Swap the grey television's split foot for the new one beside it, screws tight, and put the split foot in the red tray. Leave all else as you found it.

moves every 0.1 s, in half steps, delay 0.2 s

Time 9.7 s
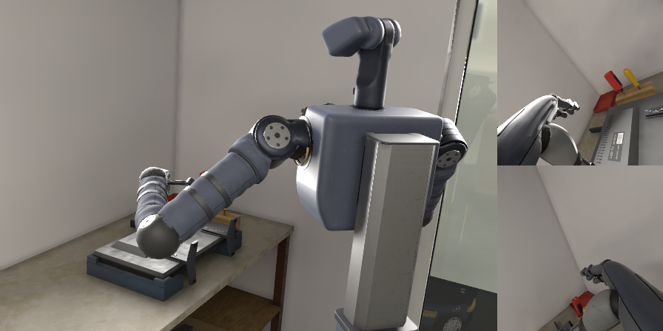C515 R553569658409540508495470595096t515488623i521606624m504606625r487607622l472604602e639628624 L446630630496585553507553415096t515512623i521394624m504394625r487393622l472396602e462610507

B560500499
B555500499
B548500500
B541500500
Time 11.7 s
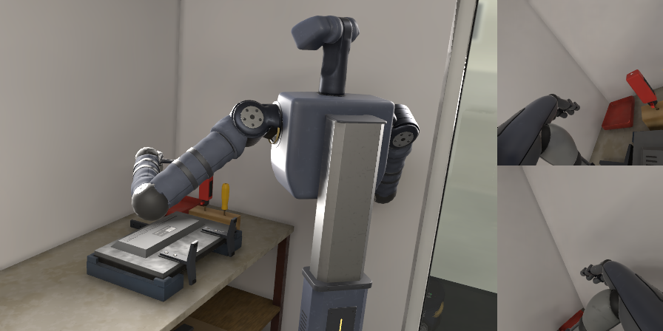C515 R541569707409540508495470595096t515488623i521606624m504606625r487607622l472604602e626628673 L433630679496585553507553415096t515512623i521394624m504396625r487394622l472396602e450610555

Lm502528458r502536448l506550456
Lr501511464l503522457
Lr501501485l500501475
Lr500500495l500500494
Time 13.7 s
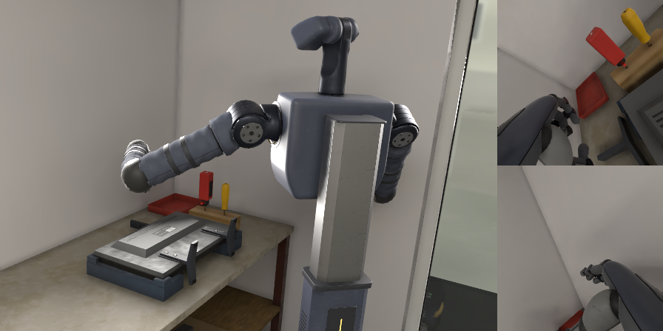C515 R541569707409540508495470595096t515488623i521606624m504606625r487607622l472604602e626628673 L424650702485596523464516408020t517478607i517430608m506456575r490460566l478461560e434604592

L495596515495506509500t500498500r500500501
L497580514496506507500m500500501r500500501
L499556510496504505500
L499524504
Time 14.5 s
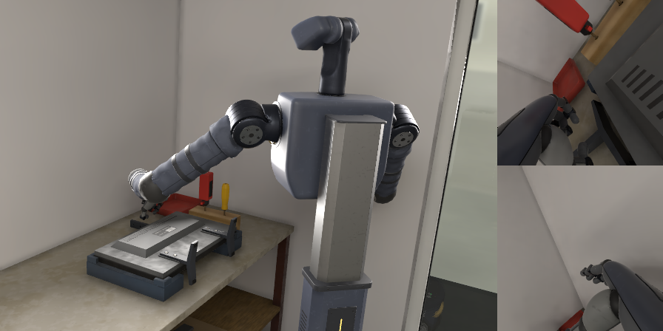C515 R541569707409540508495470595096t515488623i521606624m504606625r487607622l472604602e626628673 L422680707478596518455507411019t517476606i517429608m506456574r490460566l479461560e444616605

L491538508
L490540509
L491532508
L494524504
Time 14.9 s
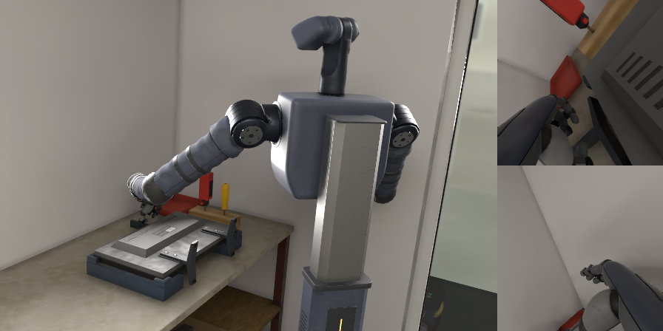C515 R541569707409540508495470595096t515488623i521606624m504606625r487607622l472604602e626628673 L421685708478596518455507411019t517476606i517429608m506456574r490460566l479461560e446618608

L497518503
L495516503
L495514503
L499508502
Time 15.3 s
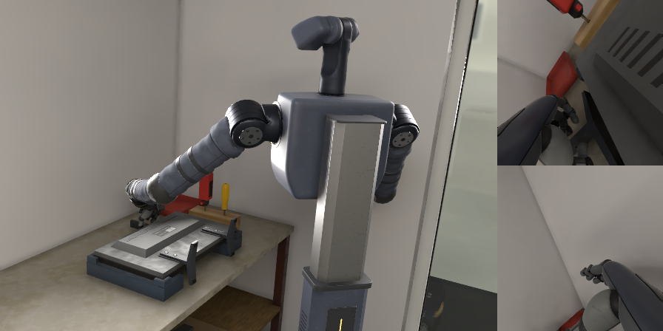C515 R541569707409540508495470595096t515488623i521606624m504606625r487607622l472604602e626628673 L420690709478596518456507411019t517476606i517429608m506456574r490460566l479461560e448619612

L500502500
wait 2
Lt501496500i500504500
Lt501495500i500505500
Li501505500
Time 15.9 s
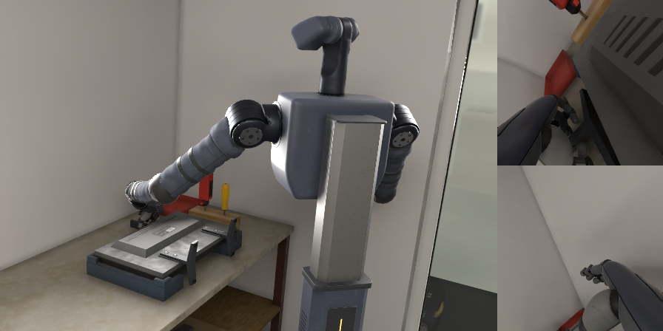C515 R541569707409540508495470595096t515488623i521606624m504606625r487607622l472604602e626628673 L419692709478596518456507411019t517476606i517429608m506456574r490460566l479461560e449620614

L500500500i500505500
Lt500499500i500505500
Lt500499500i500505500
Lt500497500i501505500
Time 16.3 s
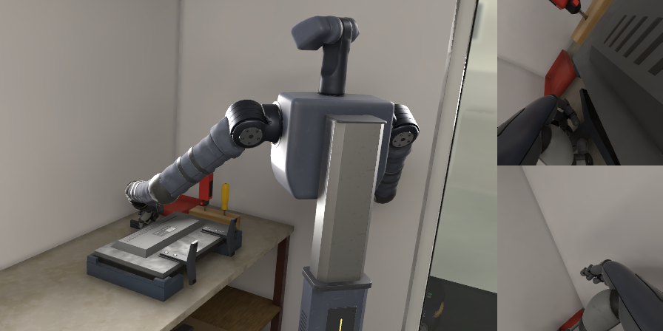C515 R541569707409540508495470595096t515488623i521606624m504606625r487607622l472604602e626628673 L419692709478596518456507411011t518472606i518435608m506456574r490460566l479461560e449620614

Lt500496500i501505500
Lt500496500i501505500
Lt500497500i500505500
Li500501500
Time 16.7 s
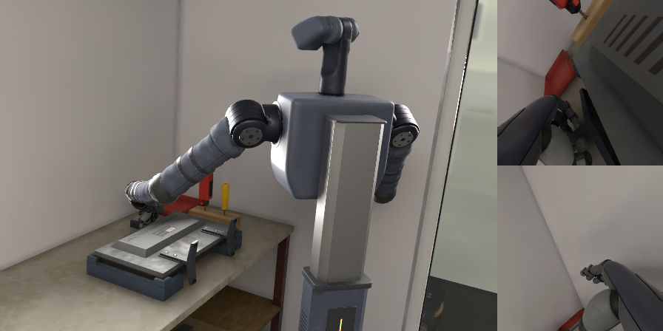C515 R541569707409540508495470595096t515488623i521606624m504606625r487607622l472604602e626628673 L419692709478596518456507411005t517469606i519441608m506456574r490460566l479461560e449620614

Lt501496497i501505496m500500499r500500499l500500499
Lt501489493i502511492m500500497r500500497l500500497
Lt502485491i503515490
Lm500500497r500500497l501500497
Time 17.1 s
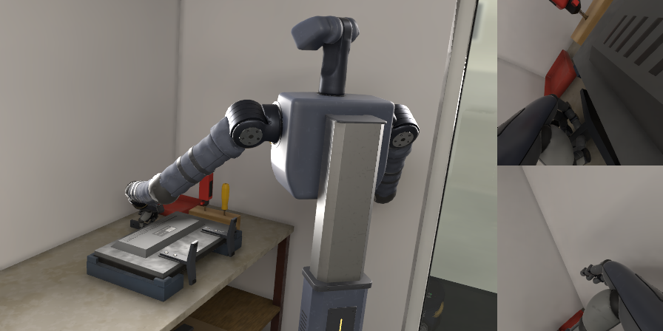C515 R541569707409540508495470595096t515488623i521606624m504606625r487607622l472604602e626628673 L419692709478596518456507411002t518466606i519444608m506456574r490460566l479461559e449620614

Lt502484491i504517490m500500497r500500497
Lm500500497r500500497l501500498
Lm500500497r500500497l500500498
hold
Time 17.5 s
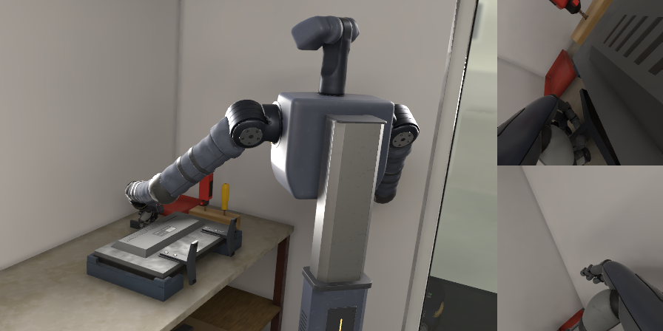C515 R541569707409540508495470595096t515488623i521606624m504606625r487607622l472604602e626628673 L419692709478596518456507411001t518466606i519444608m507456570r490460562l479461556e449620614

Lt502483490m500500497r500499497l500500498
R500492500e501492498 L500494500e500492500
R500480500e501480498 L500482500m500500497l500499498e500478500
R500468500e501468498 L500466500e500466500
R501456498e499458504 L501454498m500499498r499499499e499460497
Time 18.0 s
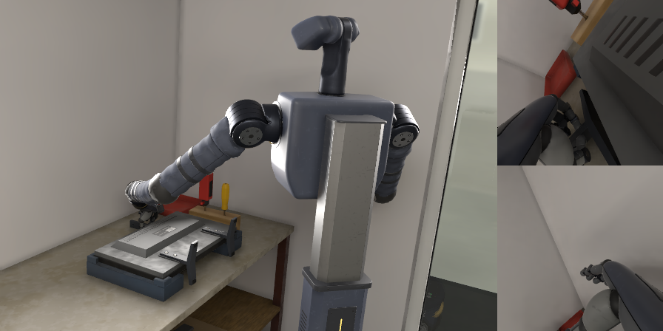C515 R541568707409540508495470595096t515488623i521606624m504606625r487607622l472604602e626627673 L419691709478596518456507411001t518466607i518444608m507456566r491459558l479461553e449619614

R501446498e494450511 L501446498e496456494
R501448498e495452509 L500448500r500499499l500499499e496456494
R502460501e500460500 L500458500e498458499
R502464501e501462496 L502462501e501460503
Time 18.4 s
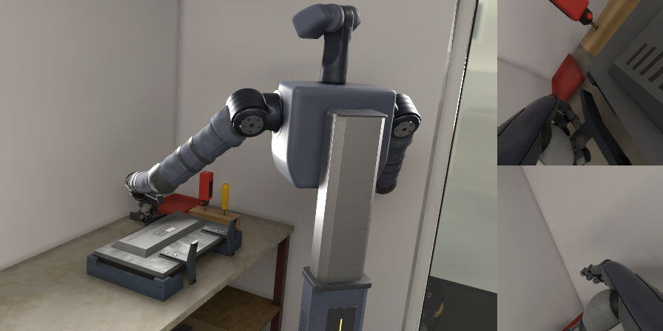C515 R541559707409540508495470595096t515488623i521606624m504606625r487607622l472604602e626618674 L419682709478596518456507411002t518466607i518444609m507455563r490459557l479460552e449611613

R500462500e501460498 L502460501r499499499l500499500e501460503
R500456500e499458502 L502456501e500458500
R500458500e499458502 L500458500e500458500
R500460500e501460498 L500462500e500460500
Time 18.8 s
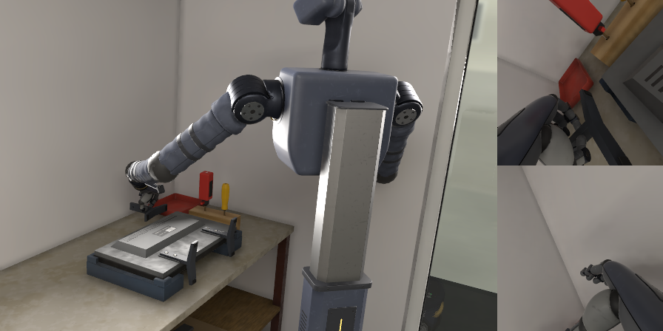C515 R541550707409540508495470595096t515488623i521606624m504606625r487607622l472604602e626610674 L419673709478596518456507411002t518466607i518444609m507455563r490458556l478459551e449602613

R500460500e501460498 L500460500e500460500
R502460501e501460498 L500458500e500460500
R503460499e501460498 L500460500e500460500
R501468498e504464493 L501468498e503462503
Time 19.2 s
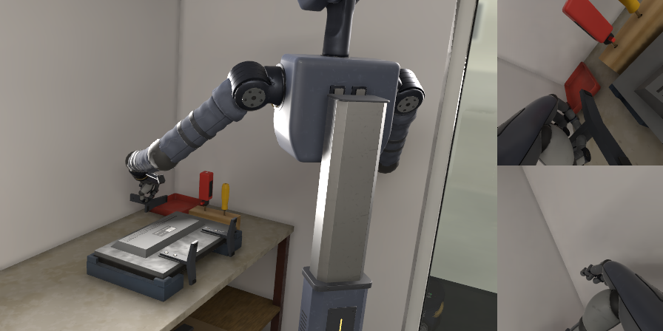C515 R541541707409540508495470595096t515488623i521606624m504606625r487607622l472604602e625600674 L419664709478596518456507411002t518466607i518444609m507455563r489457556l478458551e448593613

R500480500e506474487 L502478501e506470506
R500492500
hold
hold
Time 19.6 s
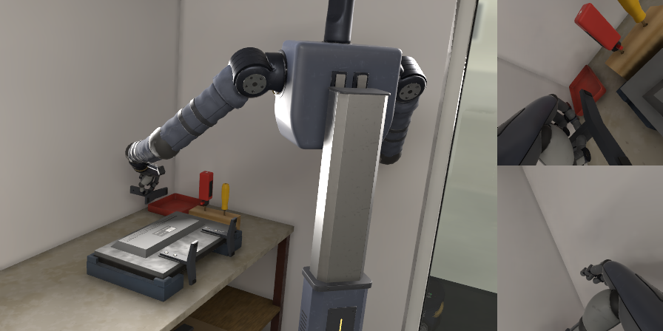C515 R541534707409540508495470595096t515488623i521606624m504606625r487607622l472604602e626593673 L419657709478596518455507411002t518466607i518444609m507455563r489457556l478458551e449585614

L498498499
hold
L501496490500502500500
L507490466500510500500
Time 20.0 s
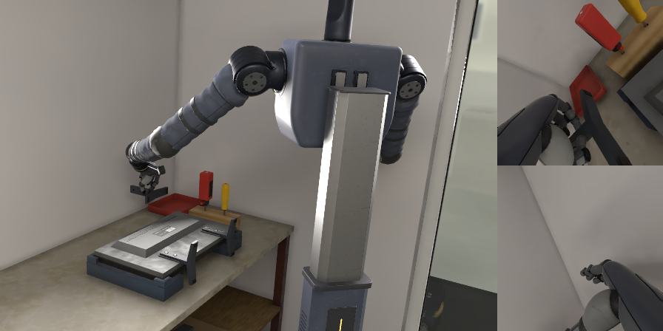C515 R541534707409540508495470595096t515488623i521606624m504606625r487607622l472604602e626593673 L419657710478596518456507411002t518466607i518444609m507455563r489457556l478458551e449585614

L510486440500516500500
L513480416500522500500
L515478404500526500500
L519476401501528498500
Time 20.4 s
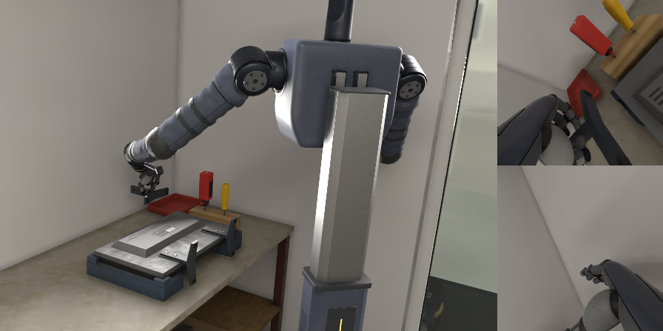C515 R541534707409540508495470595096t515488623i521606624m504606625r487607622l472604602e626593673 L420655703479596519450506414002t518466607i518444609m507455563r489457556l478458551e447584606

L519480401501528498500
L519488401501528498500
L517498398498528499500
L517512400498528499500e496474437
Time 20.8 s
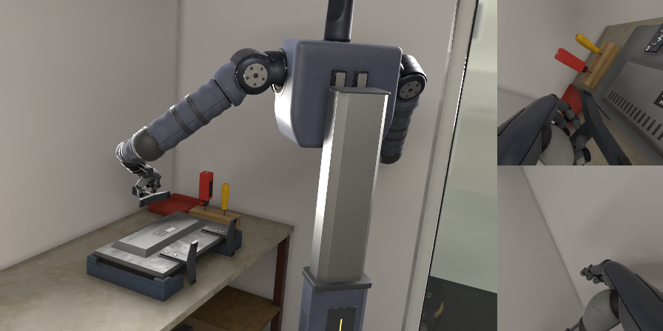C515 R541534707409540508495470595096t515488623i521606624m504606625r487607622l472604602e626593673 L424650681483596524434507425002t518466607i518444609m507455563r489457556l478458551e442580586

L516524402501528498500e503482446
L515534406501526498500
L514538414498524499500
L513534430498520499500
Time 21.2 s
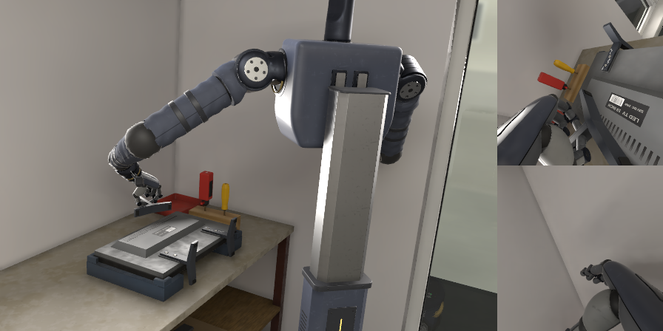C515 R541534707409540508495470595096t515488623i521606624m504606625r487607622l472604602e626593673 L428653660489596527419507441002t518466607i518444609m507455563r489457556l478458551e441574571

L510524451500514500500
L504512474t501483490i504517488
L501504492498502499500
hold
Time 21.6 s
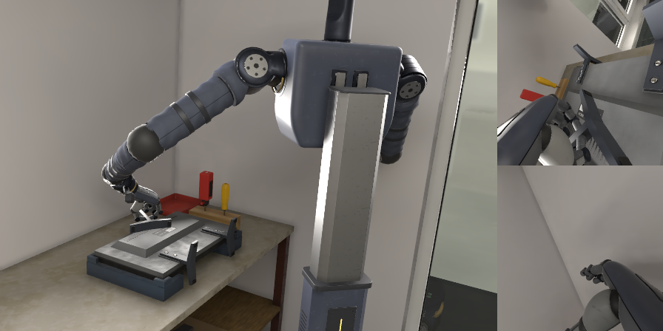C515 R541534707409540508495470595096t515488623i521606624m504606625r487607622l472604602e626593673 L431659646493596528412507453002t518466607i518444609m507455563r489457556l478458551e445575564

hold
L501514503496500499500
L503530503
L503530503496500501500
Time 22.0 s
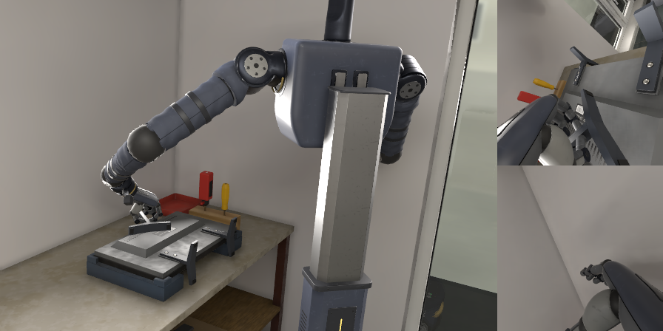C515 R541534707409540508495470595096t515488623i521606624m504606625r487607622l472604602e626593673 L431660643493596528411507455002t517466607i519444609m507455563r489457556l478458551e445575564

L502520501
L500514500
L501514498
hold
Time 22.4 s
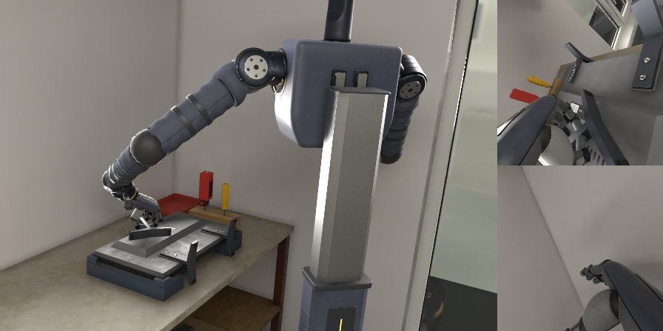C515 R541534707409540508495470595096t515488623i521606624m504606625r487607622l472604602e626593673 L432665644494597525411506454002t517466607i519444609m507455563r489457556l478458551e446578568

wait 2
Lt501487493i503513491
Lt500495498i501505498
Lt500501500i500499500
Lt500503500i500498500
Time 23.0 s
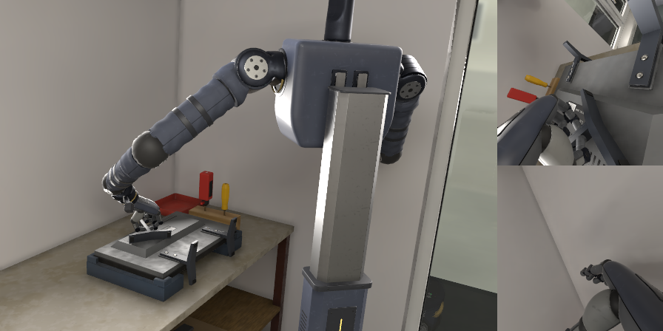C515 R541534707409540508495470595096t515488623i521606624m504606625r487607622l472604602e626593673 L432668644493597525411506454002t517466607i519444608m507455563r489457556l478458551e446579569

Lt500504501i499496499
Lt500505501i499496500
Lt500508501i499489500m500501505r500500503l501502503
Lt500505500m500502507r500501504l500501503
Lt500502498i499494499m500502507r500502507l500501504
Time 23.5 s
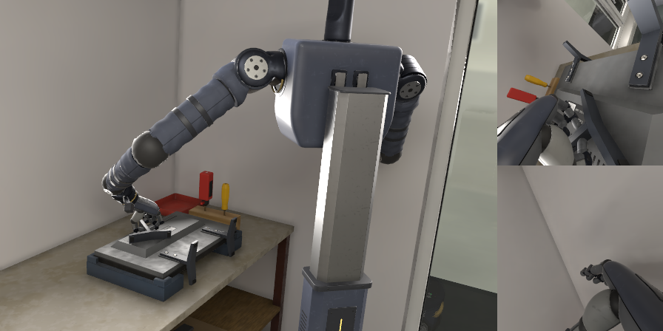C515 R541534707409540508495470595096t515488623i521606624m504606625r487607622l472604602e626593673 L432668644493597525411506454010t517472608i518439608m507455563r489457556l478458551e446579569

Lm500500506r500500504
Lt500499499r500499504
Lr500500502l501502503
Lm500500501r500500502l501502503
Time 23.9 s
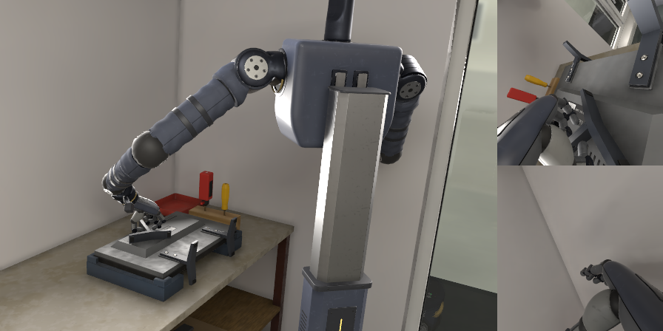C515 R541534707409540508495470595096t515488623i521606624m504606625r487607622l472604602e626593673 L432668644493597525411506454016t517475606i517431608m507457572r490459562l478460556e446579569

Ll501501503
Lr500501501
L500496500t500503500i500497500
L502474494r500501501
L506450489502500501500e482458465
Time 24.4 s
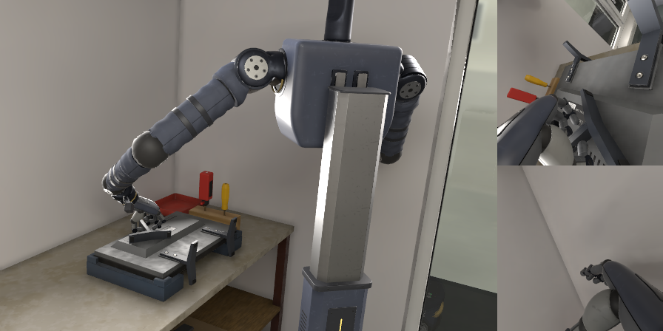C515 R541534707409540508495470595096t515488623i521606624m504606625r487607622l472604602e626593673 L432668644493597525411506454016t517475606i517431608m507457574r490459565l479461559e446579569

L510446489511498510500
L518456491520494517500
L522472492523490518500
L519484494524486517500
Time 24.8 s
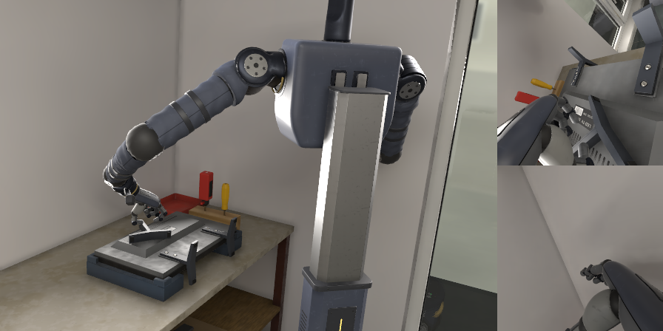C515 R541534707409540508495470595096t515488623i521606624m504606625r487607622l472604602e626593673 L433659642490596528411504454020t517478606i517429608m507457574r490460566l479461559e444572561

L516490497523480512500
L513494498522474510500
L511498497521472507500
L513498498521472507500
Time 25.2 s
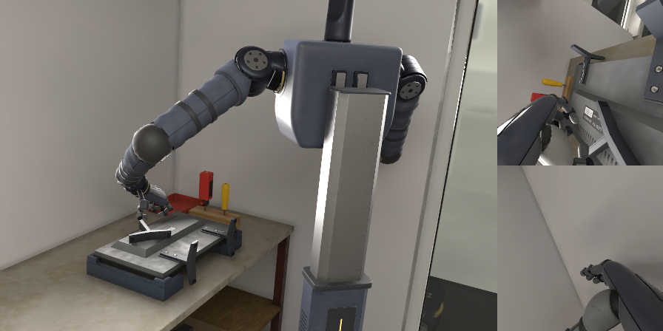C515 R541534707409540508495470595096t515488623i521606624m504606625r487607622l472604602e626593673 L436655642477588540415502447020t517478606i517428608m507457574r490460566l479461559e452571549

L513496498519470506500e561522470
L515498499516470508500
L515500499515468507500
L515500501513468506500
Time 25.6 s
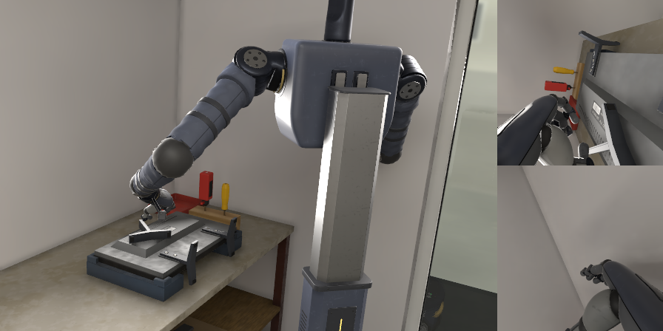C515 R541534707409540508495470595096t515488623i521606624m504606625r487607622l472604602e626593673 L438653642463580547428507431020t517478606i517428608m507457574r490460566l479461559e466577541

L516502501510468508500
L516502503508468507500
L516502503509466505500e457474502
L516504503506466506500e454482512
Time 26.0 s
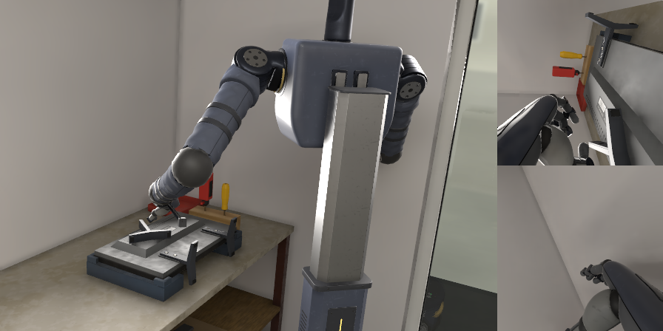C515 R541534707409540508495470595096t515488623i521606624m504606625r487607622l472604602e626593673 L440653641448573544446512417020t517478606i517428608m507457574r490460566l479461559e477580537

L515508501501464504500e480504514
L515508501499464504500
L514508503497466503500
L516510503495466503500
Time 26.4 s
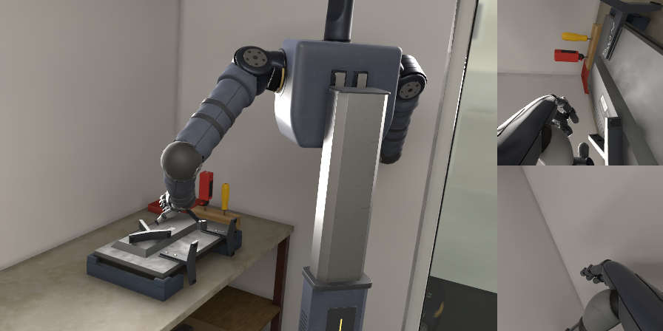C515 R541534707409540508495470595096t515488623i521606624m504606625r487607622l472604602e626593673 L443654641435568532468514406020t517478606i517428608m507457574r490460566l479461559e470578538

L514512503494466500500
L513514504492466499500
L513516504488468498500
L513516504488470498500
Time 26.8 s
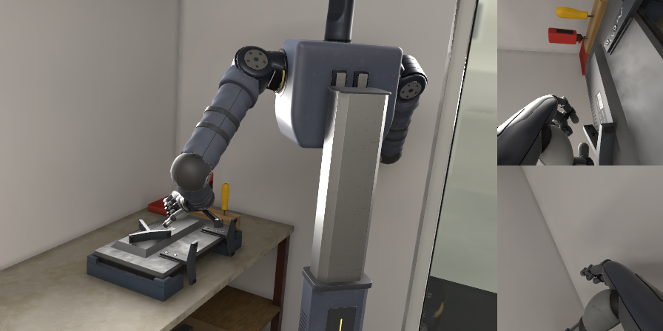C515 R541534707409540508495470595096t515488623i521606624m504606625r487607622l472604602e626593673 L447656641427568509497511401020t517478606i517428608m507457574r490460566l479461559e476585542

L511512504491474497500
L508510503491480497500
L504506501494490498500
hold
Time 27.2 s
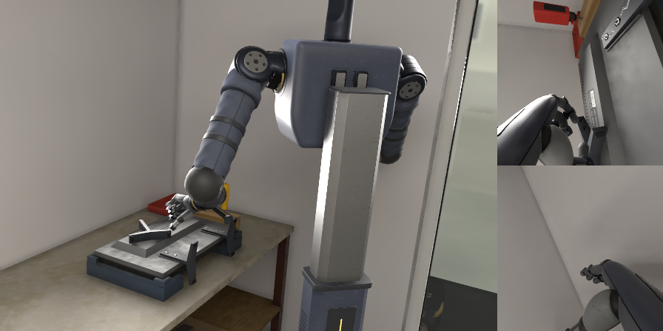C515 R541534707409540508495470595096t515488623i521606624m504606625r487607622l472604602e626593673 L449660641429569487520503402020t517478606i517428608m507457574r490460566l479461559e483594549

hold
hold
hold
Le473492506
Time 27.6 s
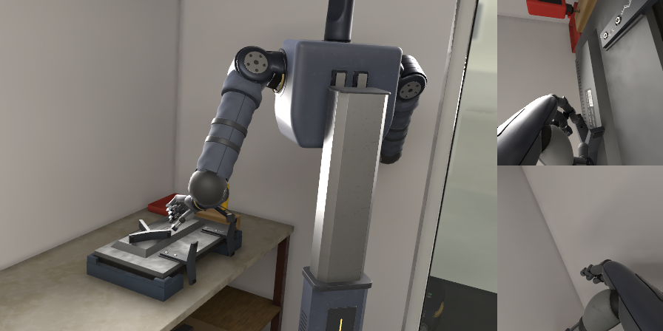C515 R541534707409540508495470595096t515488623i521606624m504606625r487607622l472604602e626593673 L450660641430569482524500403020t517478606i517428608m507457574r490460566l479461559e485596551

L502500501e439484513
Le423478523
Le423478527
Le426476532
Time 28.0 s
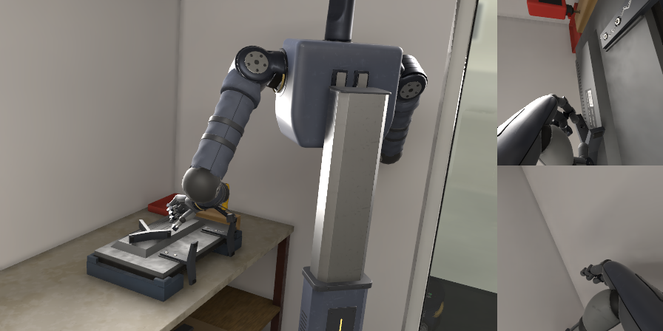C515 R541534707408540508495470595096t515488623i521606624m504606625r487607622l472604602e626593673 L450660641430569483524500403020t517478606i517428608m507457574r490460566l479461559e478594552

Le431476536
Le439476538
Le444476540
L498500499e460482531
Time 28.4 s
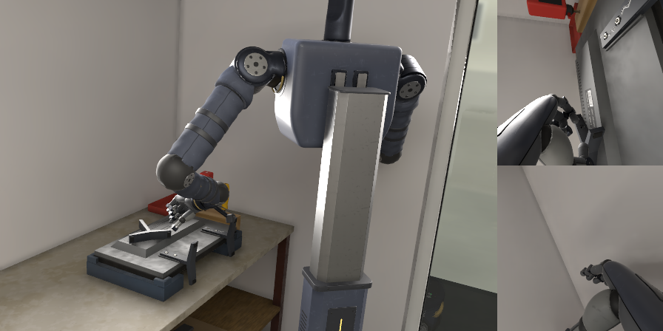C515 R541534707409540508495470595096t515488623i521606624m504606625r487607622l472604602e626593673 L450660641430569483524500403020t517478606i517428608m507457574r490460566l479461559e462589559

Le483492513
hold
hold
L487512496
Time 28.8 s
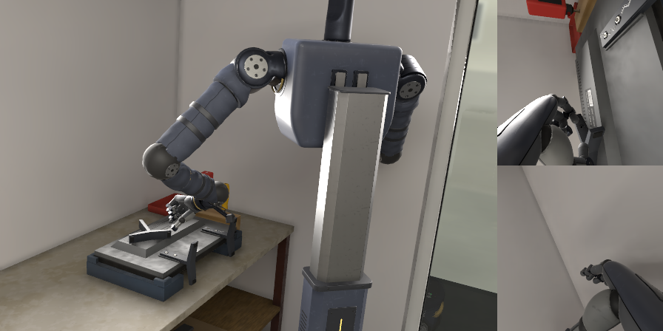C515 R541534707409540508495470595096t515488623i521606624m504606625r487607622l472604602e626593673 L450661641430569483524500403020t517478606i517428608m507457574r490460566l479461559e454585565

L473526491
L473526491
L479520495
L482516496
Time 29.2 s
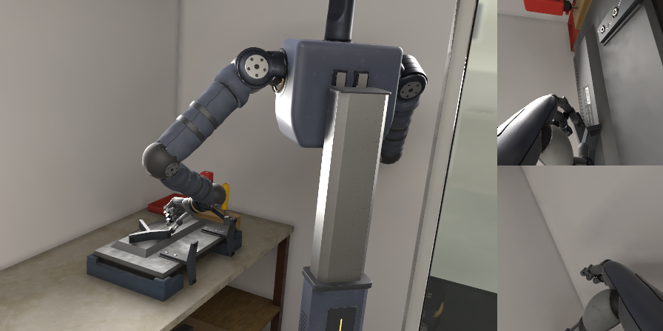C515 R541534707409540508495470595096t515488623i521606624m504606625r487607622l472604602e626593673 L448662640430569483524500403020t517478606i517428608m507457574r490460566l479461559e454585565

L487512496
hold
L498502499
hold
